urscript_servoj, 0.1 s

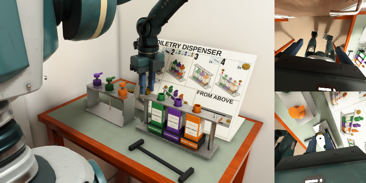R joints 43 120 -88 128 -96 45 10, 166 -489 909, 0 0 -100, 1 -100 0, 26. L joints 167 9 -138 129 -20 49 -126, 279 74 1136, 0 0 -100, 0 -100 0, 110. Torso joints 453. Base. Camera -427 11 1257, 72 -56 -42, -61 -79 1
servoj([0.7436, 2.1031, -1.5350, 2.2265, -1.6782, 0.7768, 0.1690]) # right
rq_move(194) # right
servoj([2.9167, 0.1584, -2.4036, 2.2469, -0.3548, 0.8620, -2.1930]) # left
rq_move(0) # left
set_torso([0.453])
set_base([0.000, 0.000, 0.0000])

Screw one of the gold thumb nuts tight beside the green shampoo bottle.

servoj([0.7636, 2.1023, -1.5469, 2.2243, -1.6818, 0.7876, 0.6459]) # right
rq_move(207) # right
set_base([0.000, 0.000, -0.0001])
